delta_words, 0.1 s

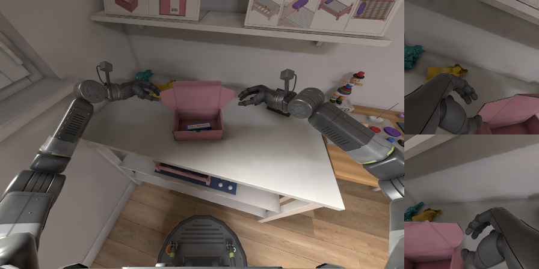R 165 361 457, -80 57 19, 24 0 97, 25, tips 15 27 125, 24 67 126, 6 67 126, -10 40 66, -21 39 59. L -195 359 486, 82 57 7, 8 0 -100, 28, tips 15 -26 124, 23 -68 126, 6 -69 125, -10 -40 66, -21 -39 60. Base. Head 0 46. Camera 514, 0 79 61, 100 0 0

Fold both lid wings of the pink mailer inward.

R left 5 up 1 away 30 ccw 5 close 1t500500500m499499500r500500500l500500500 L down 1 away 1 open 1t500500500i500500500m500500500r500500500l500500500 B500500500
